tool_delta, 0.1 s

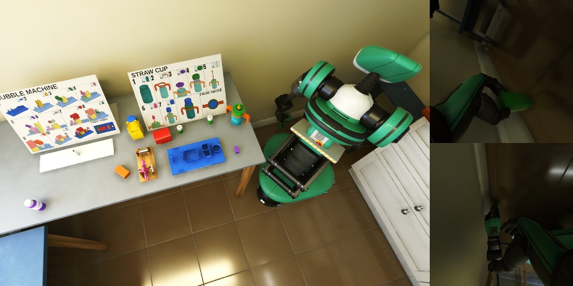R 706 1507 1020, -95 11 31, 7 99 -13, 81, tips 15 -1 124, 21 95 125, 4 95 125, -13 95 122, -27 93 108. L 597 1738 1065, -7 94 34, -98 -1 -17, 33, tips 15 -23 124, 23 -71 125, 6 -71 125, -10 -43 56, -22 -42 51. Base. Camera 1849, 0 90 44, 100 0 0

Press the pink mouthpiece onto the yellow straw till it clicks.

R500500500500500500501t500500500i500500500m500500500r500500500l499503499 L501499501499500497485t502472491i498516496m499515494r500500500l500500501 B500500500
